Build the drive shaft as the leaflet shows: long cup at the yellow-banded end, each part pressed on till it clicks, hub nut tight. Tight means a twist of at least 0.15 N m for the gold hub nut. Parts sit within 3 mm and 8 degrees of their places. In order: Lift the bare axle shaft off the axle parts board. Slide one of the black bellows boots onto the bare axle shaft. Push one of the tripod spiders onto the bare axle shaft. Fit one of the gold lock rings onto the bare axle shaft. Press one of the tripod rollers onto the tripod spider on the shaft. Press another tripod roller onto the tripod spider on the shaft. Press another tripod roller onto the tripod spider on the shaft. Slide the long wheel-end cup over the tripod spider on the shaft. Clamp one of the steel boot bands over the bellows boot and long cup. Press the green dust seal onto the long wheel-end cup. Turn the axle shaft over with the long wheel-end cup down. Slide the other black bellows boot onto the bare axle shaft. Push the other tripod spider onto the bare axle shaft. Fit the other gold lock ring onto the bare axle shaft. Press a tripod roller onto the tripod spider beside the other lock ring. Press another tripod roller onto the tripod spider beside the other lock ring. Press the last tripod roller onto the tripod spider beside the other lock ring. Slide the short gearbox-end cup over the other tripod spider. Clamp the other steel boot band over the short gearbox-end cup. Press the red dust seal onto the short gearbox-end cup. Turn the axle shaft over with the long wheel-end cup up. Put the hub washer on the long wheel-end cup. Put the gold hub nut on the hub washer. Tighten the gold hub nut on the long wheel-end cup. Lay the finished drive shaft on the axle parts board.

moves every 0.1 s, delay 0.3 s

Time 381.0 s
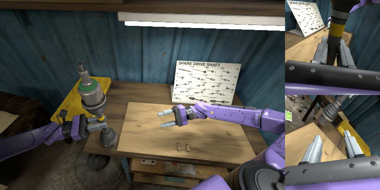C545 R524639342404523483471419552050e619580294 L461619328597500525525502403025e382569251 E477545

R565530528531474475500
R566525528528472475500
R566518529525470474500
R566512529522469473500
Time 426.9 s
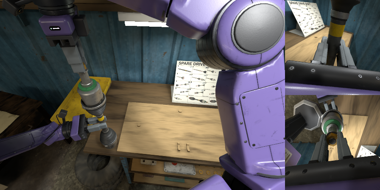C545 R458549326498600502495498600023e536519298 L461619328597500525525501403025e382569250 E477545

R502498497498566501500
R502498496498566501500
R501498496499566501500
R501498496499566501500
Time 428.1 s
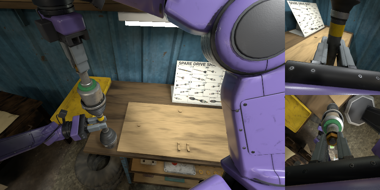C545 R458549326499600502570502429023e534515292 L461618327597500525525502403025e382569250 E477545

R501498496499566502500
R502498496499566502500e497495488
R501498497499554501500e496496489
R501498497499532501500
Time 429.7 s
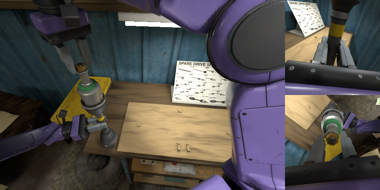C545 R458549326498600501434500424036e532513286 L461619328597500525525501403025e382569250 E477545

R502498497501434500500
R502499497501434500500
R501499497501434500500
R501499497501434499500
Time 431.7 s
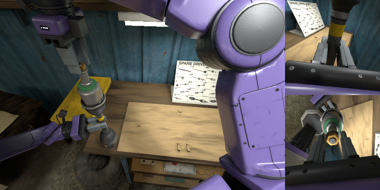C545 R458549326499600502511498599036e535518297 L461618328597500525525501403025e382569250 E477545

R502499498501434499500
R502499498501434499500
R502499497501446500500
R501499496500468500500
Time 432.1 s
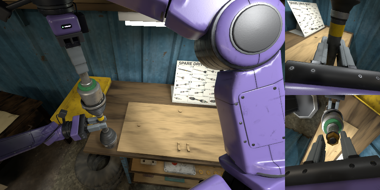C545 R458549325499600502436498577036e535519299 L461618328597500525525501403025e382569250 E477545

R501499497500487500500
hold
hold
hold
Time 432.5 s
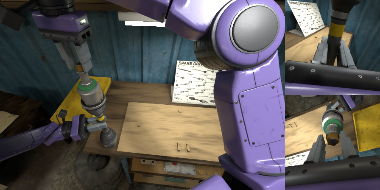C545 R458549326498600502402498521036e536520300 L461618328597500525525501403025e382569250 E477545

R502499497500500500464
hold
hold
hold
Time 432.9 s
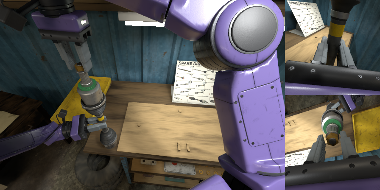C545 R458549326499600501402498519036e536520300 L461618328597500525525501403025e382569250 E477545

R501499497500512500500
R501499497500534500500e500497496
R501499497500553501500
R502499497500563501500
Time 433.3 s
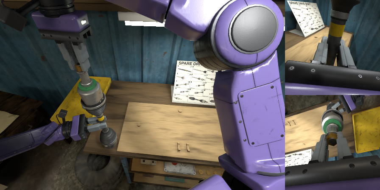C545 R458549326499600501402498519023e536520300 L461618328597500525525501403025e382569250 E477545

R502499497500565501500
R502499497500566501500
R502499497499566501500
R501499497499566501500
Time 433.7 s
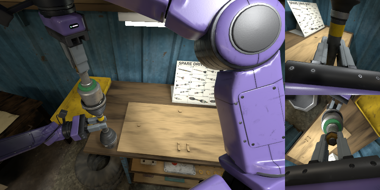C545 R458550326499600502431498572023e535519299 L461619328597500525525502403025e382569250 E477545

R501499497499566500500e497497494
R501499497499566500500
R502499496499566500500
R502499496500566501500
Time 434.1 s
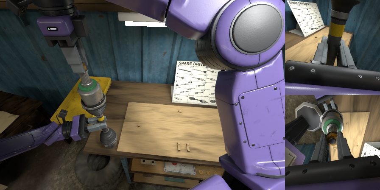C545 R458550326499600502494498600023e535519298 L461619328597500525525501403025e382569250 E477545

R502499496499566501500
R502499497499566501500
R502499497499566500500
R501499497499566500500
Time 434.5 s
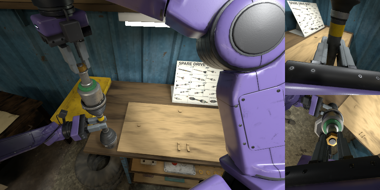C545 R458550326499600501568499573023e535518297 L461619328597500525525502403025e382570250 E477545

R501498496499566500500e497497492
R502498496499566501500e497496491
R502498496499566501500
R502498497499566501500
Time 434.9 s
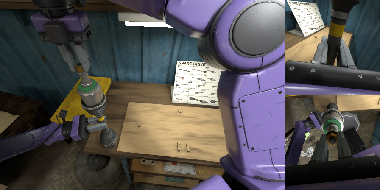C545 R458550326499600501600501492023e534517295 L461619327597500525525501403025e382569250 E477545

R502498497499566501500
R501498497499566501500
R501498496499566501500
R501498496499566501500
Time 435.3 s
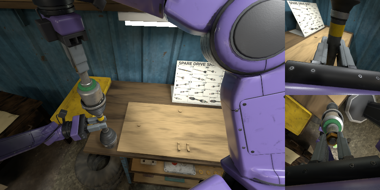C545 R458550326499600501563501423023e534516292 L461618327597500525525502403025e382569250 E477545

R502498496499566501500
R502498497499566501500e496495488
R502498497499554501500
R502498497499533501500
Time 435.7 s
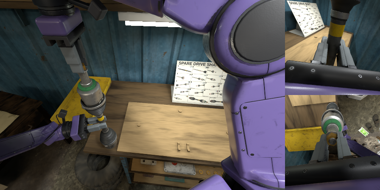C545 R458550326499600501488501401023e533514290 L461618327597500525525502403025e382569250 E477545

hold
hold
hold
hold
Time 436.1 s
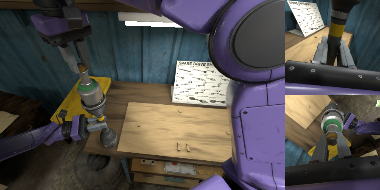C545 R458550326498600501436500423023e532513287 L461619328597500525525501403025e382569250 E477545

hold
R501498496500500500500
R501497495
hold
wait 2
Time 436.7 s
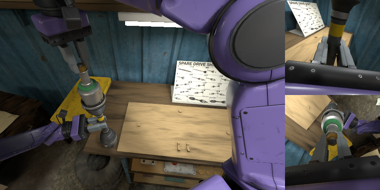C545 R458550326498600501435500424023e532513286 L461619327597500525525501403025e382569250 E477545

R502497496499500500513
hold
R502499497500500500500
hold
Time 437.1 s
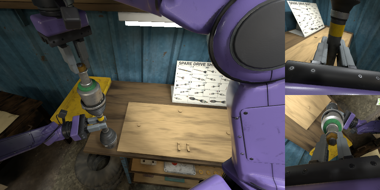C545 R458550325499600501435500424028e532513286 L461619327597500525525502403025e382569250 E477545

R501499497500496500500
R501498497500477500500
R501498497501456500500
R502499497501441499500
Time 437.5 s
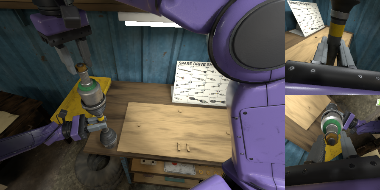C545 R458549325499600501435500424036e532513286 L461619328597500525525501403025e382569250 E477545

R502499498501436499500
R502499498501434499500
R502498497501434499500
R501499497501434499500
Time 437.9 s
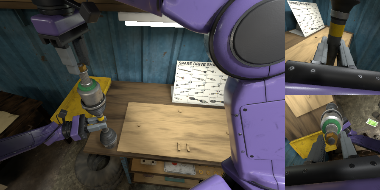C545 R458549325499600501481500402036e533514289 L461619328597500525525501403025e382569250 E477545

R501499497501434500500
R502499497501434500500
R502499497501434500500
R502498497502434499500
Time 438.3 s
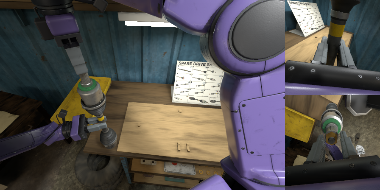C545 R458549325500600501549501413036e533515292 L461619328597500525525501403025e382569250 E477545

R501498497502434499500e500501502
R501498497501434499500
R501499497501434499500
R502499497501434499500
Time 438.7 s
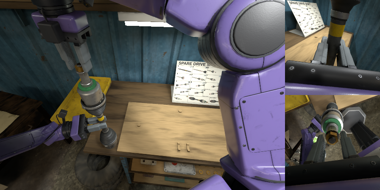C545 R458549325499600501599501485036e534517295 L461619328597500525525501403025e382569250 E477545

R502499497501434500500
R502499497501434499500
R501498497501434499500
R501498498501434499500
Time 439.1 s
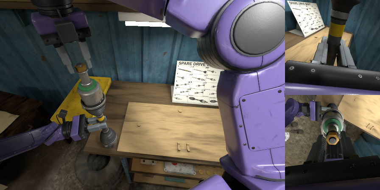C545 R458549325500600502579499561036e535517296 L461619328597500525525501403025e382569250 E477545

R501498497501434500500
R501499497501434500500
R502499497501434499500
R502499497501434499500
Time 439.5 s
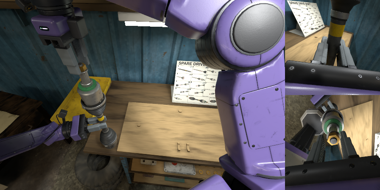C545 R458549325499600502511498599036e535518298 L461619328597500525525501403025e382569250 E477545

R502498497501434499500
R501498497501434499500
R501499497501438499500
R501500497501456499500e500499499
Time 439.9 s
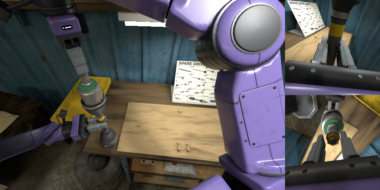C545 R458549325498600502436497577036e536519299 L461619328597500525525501403025e382569250 E477545

hold
R502500497500493500500
R502499497
hold
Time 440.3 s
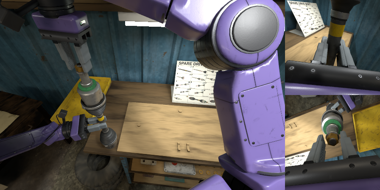C545 R458550325498600501402498521036e536520300 L461619328597500525525501403025e382569250 E477545

R501499497500500500464
R501499497
hold
hold
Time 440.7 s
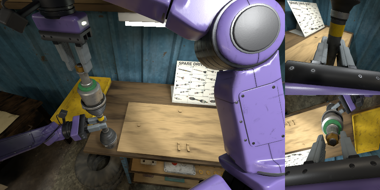C545 R458550325498600501402498518036e536520300 L461619328597500525525501403025e382569250 E477545

R502499497500504500500
R502499497500523501500
R502499497500544501500
R502499497500559501500
R501499497500564501500
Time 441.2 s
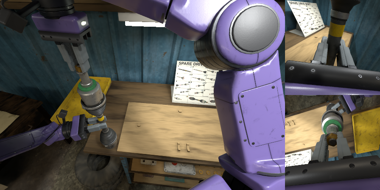C545 R458550325498600501402498519023e536520300 L461619328597500525525501403025e382570250 E477545

R501499497499566501500
R501499497499566501500
R502498498499566501500
R502498497499566501500e498497494
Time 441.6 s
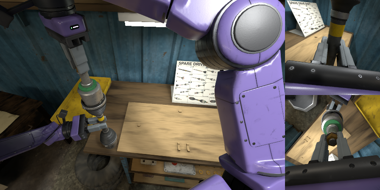C545 R458550325498600502430497572023e536519299 L461619328597500525525502403025e382569250 E477545

R502498497499566501500
R502498496499566501500
R501498496499566501500
R501498496499566501500
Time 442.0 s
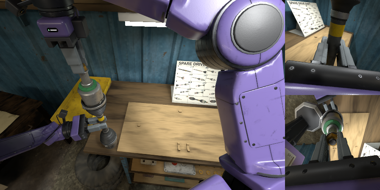C545 R458550326499600502503498600023e536519298 L462619327597501525525502403025e382569250 E477545

R502498497499566501500
R502498497499566501500
R502498496499566501500e498496493
R502498496499566501500e498496492
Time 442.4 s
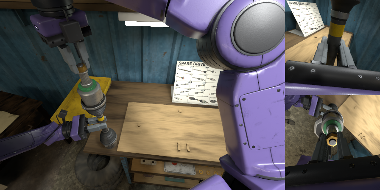C545 R458550325499600502574499567023e535518297 L461619327597500524524502403025e382569250 E477545

R501498496499566501500e498496492
R501498496499566501500e498497494
R501498497499566501500e498497494
R502498497499564502500
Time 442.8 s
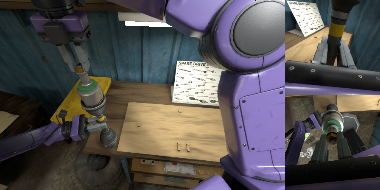C545 R458550326500600502600500503023e534517295 L461619327597500524524502403025e382569250 E477545

R502498496499554501500
R502498496499544501500
R501498496500536501500
R501498497500533501500
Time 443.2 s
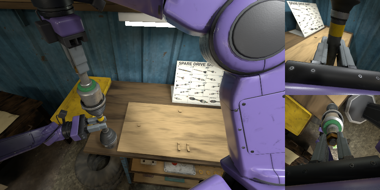C545 R458550325500600501564501424023e534516292 L461619327597500524524502403025e382570250 E477545

R501498497500533501500
R501498497499533501500
R502498497499533501500
R502498497500532501500
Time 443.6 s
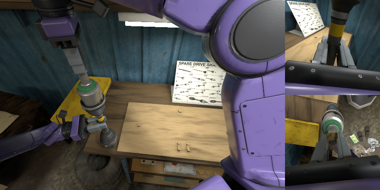C545 R458550325500600501520501402023e534515291 L461619327597500524524502403025e382570250 E477545

R502498496500532501500
R501498496500532501500
R502499497500497500500 L501493498501500499500
L501494498
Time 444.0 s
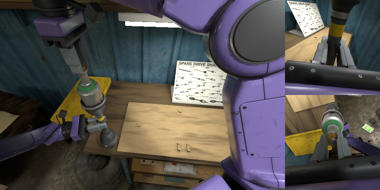C545 R458550325499600501481501402023e533514290 L461619327597500524524501403025e382570250 E477545

hold
hold
hold
R501499497500502500500
